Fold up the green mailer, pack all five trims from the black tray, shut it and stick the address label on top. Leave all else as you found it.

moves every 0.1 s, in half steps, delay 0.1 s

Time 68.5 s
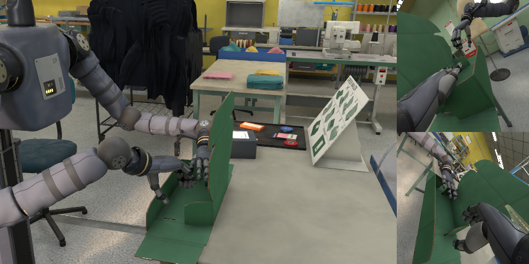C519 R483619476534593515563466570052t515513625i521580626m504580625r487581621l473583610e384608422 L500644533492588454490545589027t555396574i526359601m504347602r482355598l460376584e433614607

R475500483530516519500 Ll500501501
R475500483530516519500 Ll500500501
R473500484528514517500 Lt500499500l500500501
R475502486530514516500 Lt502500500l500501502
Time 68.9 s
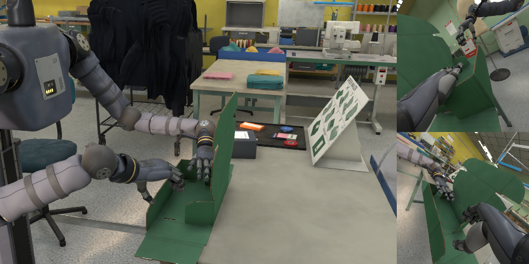C519 R475619473525591532575461553052t515513625i521580626m504580625r487581621l473583610e375608421 L500645533492588454490545589028t555396575i526359601m504347602r482355598l460376584e433614607

R475504488530514516500
R475504491528514517500e457506511 Lt499500500l500501501
R475504491530514519500e457508514 Lt499500500
R475506494530514519500 Lt499500500
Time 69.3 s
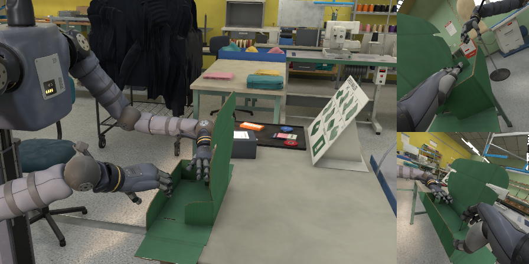C519 R468618471519585550585460535052t515513625i521580626m504580625r487581621l473583610e366609422 L500644533492588454490545589028t557396574i526359601m504347602r482355598l460377585e433614607

R475508497528514517500 L494536500t499500500l500501501
R475508500528514517500 Ll500502502
R473510501528514517500
R472510503530514516500
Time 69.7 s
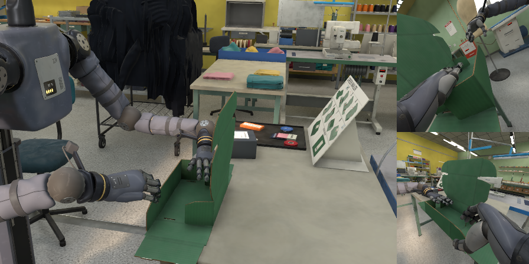C519 R461618471515574566592466517052t515513625i521580626m504580625r487581621l473583610e356610425 L500644533492588454490545589028t554396574i526359601m504347602r482355598l460377585e433614607

R475510503530516516500
R477512503530516519500 Ll500501501
R483512503524512516500
R493510501513506507500
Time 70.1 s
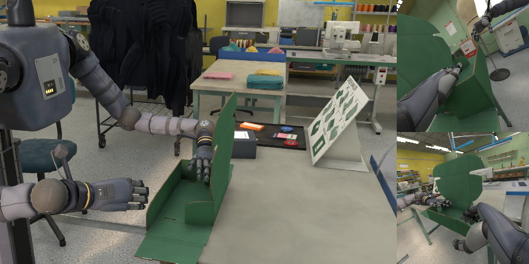C519 R454620472516559579597476499052t515513625i521580626m504580625r487581621l473583610e346611431 L500644533492588454490545589028t554396574i526359600m504347602r482355598l460378586e433614607

Lt501501501
Lt500500501
hold
Lt498499500
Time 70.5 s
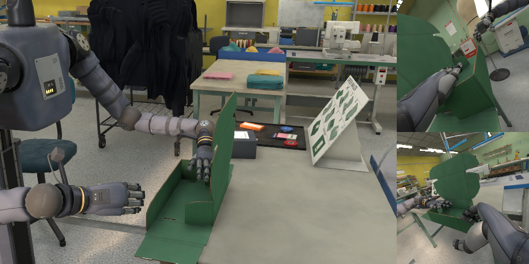C519 R453620472516554582598479495052t515513625i521580626m504580625r487581621l473583610e343611433 L500644533492588454490545589028t555396574i526359600m504347602r482355598l460378586e433614607

Lt498500500
R507502501
Lt499500500
Ll499500500
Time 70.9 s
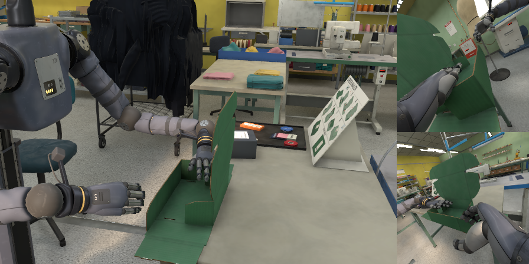C519 R453620472516555582598479495052t515513625i521580626m504580625r487581621l473583610e343611432 L500644533492588454490545589027t553396574i526359600m504347602r482355598l460378586e433614607

R504502501
Ll500499500
R506504500501500501500 Lt499500500
R503514503510504507500 Ll500499500
R498526510522510514500 Ll500501502
R500538514528514517500 Lt501500500l500503503
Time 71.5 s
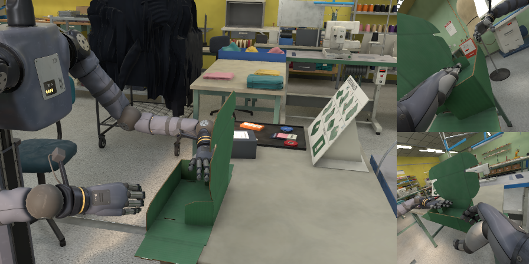C519 R452622473516551585598482492052t515513625i521580626m504580625r487581621l473583610e342612435 L500644533492588454490545589027t551395574i526359600m504347602r482355598l460376585e433614607

R508546517530516516500 Ll499500500
R521546513527514516500 Ll500501501
R535540507521510513500 Lt499500500l499499499
R552526499513506507500 Ll500499499
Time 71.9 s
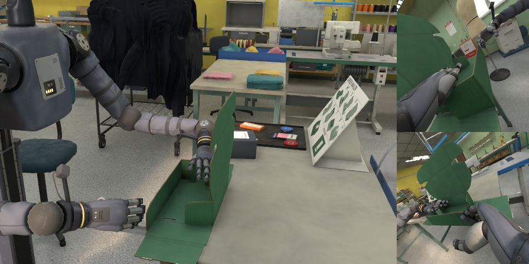C519 R454629476520535591598495480052t515513625i521580626m504580625r487581621l473583610e341616442 L500644533492588454490545589027t552395574i526359600m504347602r482355598l460377585e433614607

R565512495
R571504506m499501500
R568502523 Lt501500500i500500499l500501501
R558502539
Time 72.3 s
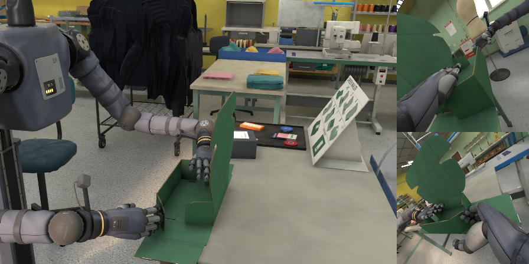C519 R466632476522530593597499477051t515513625i521580626m504579625r487581621l473583610e353620442 L500644533492588454490545589027t551395574i526359600m504347602r482355598l460375583e433614607

R545502549t500503500i500501500m500498500r500498500l500499500
R531504548t500505500i500499500m500499500l500497500 Li501496495
R518506550t501509499i500497500m500497500r500496500l500495500 Lt499500501l500501501
R511504545t501514498i500494500m500496499
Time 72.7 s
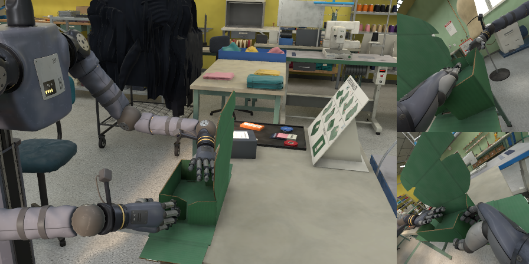C519 R475632484523531592597499476047t515515625i520575625m504579625r487579621l473582610e361623445 L500645533492588454490545589025t552395573i526361603m504347602r482355598l460376584e433614607

R505502531t501514497i500492499m500495499r500493500l500493500 Ll500502501
R501502521t500503500i500497500m500498500 Ll500502501
R501504518t500500501i501497500m500497500r500492500l500493500
R501502518m500497500l500495500 Ll500501501
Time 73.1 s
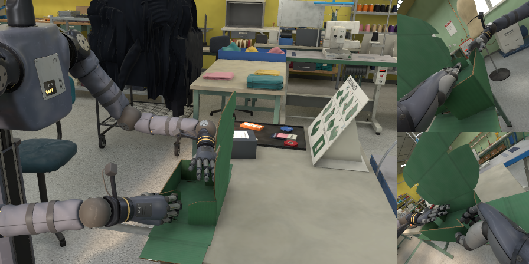C519 R476632492522531593597499477028t516529622i520570625m504575625r487573621l473574610e363624448 L500645533492588454490545589026t551395574i527360601m504347602r482355598l460378585e433614607

R501502516t500501500i500497500r500496500
R503504509t500503499i500497500m500497500r500497500l500497500 Ll501501501
Rt500504499i500496500m500497500r500497500l500497500 Ll501500501
R506504497t500501500i500498500m500498500r500499500l500499500
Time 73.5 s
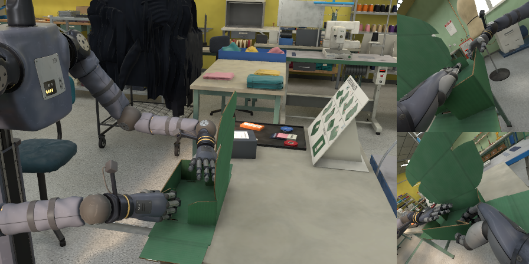C519 R475632495522531593597499477027t516528623i521568625m504572625r487567621l472569610e362624449 L500645533492588454490545589026t551395574i527360601m504347602r482355598l460379586e433614607

R507502490t500496501i500502500m500501500r500504500l500504500
R507502485t499489501i500508500m500505500r500509500l500509500
R507504482t499493501i500504500m500501501r500506500l500506500
R506504480t500490501i500509500m500506501r500509500l500509499
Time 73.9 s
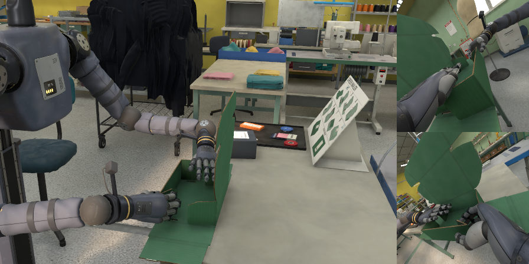C519 R476632493522531593597499477034t515523624i521572625m504573625r487572621l472574610e363624448 L500645533492588454490545589026t551395574i527360601m504347602r482355598l461378586e433614607

R506502477t500497500i500504500m500502500r500503500l500503500
R500502466t500492500i500510500m500508500r500508500l500507500 Ll499500500
R495502455t500498500i500504500m500501500r500501500l500501500
R486502443501504501500t500497500i500502500m500503500r500503500l500502500
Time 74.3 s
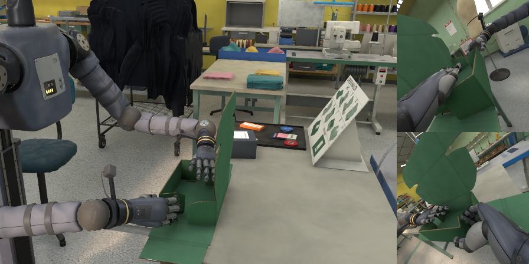C519 R475632486522531593597499477048t515516624i521581625m504578625r487579621l472581610e361622444 L500645533492588454490545589026t551395574i527360601m504347602r482355598l460378586e433614607

R482500433504510501500t500499500i500498500 Ll500499500
R477500425506516500500
R471498419507520499500i500498500
R461496429509522497500
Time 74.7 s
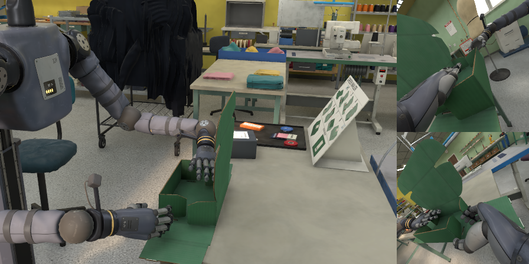C519 R471632473529529591595500470050t515515624i521581625m504579625r487580621l472581609e355620442 L500644533492588454490545589026t551395574i527360601m504347602r482355598l460376584e433614607

R452494449510526496500 Lt500501501l501502502
R448494464511530494500
R445494473511530494500 Li500497496
R448494478510528496500 Ll500499499
